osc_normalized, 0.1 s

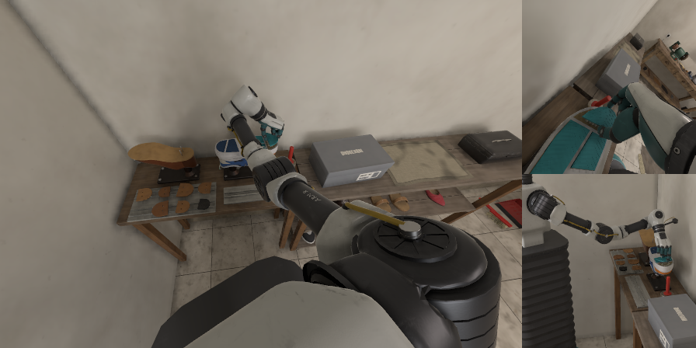R 570 -389 225, -1 -1 -100, -28 -96 1, 26, tips 15 19 125, 15 75 125, 6 44 66, -10 41 59, -22 41 54. Base. Head -30 52. Camera 60 -41 754, 54 -31 -79, -50 -87 0

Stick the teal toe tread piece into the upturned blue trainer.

[0.008, 0.000, -0.031, 0.000, 0.003, -0.017, 0.77, 0.000, 0.000, 0.000, 0.000, 0.000, 0.000, 0.000, 0.000, 0.000, 0.000, 0.000, 0.000, 0.000, 0.000, 0.000, 0.000, 0.000, 0.000, 0.000, 0.000]
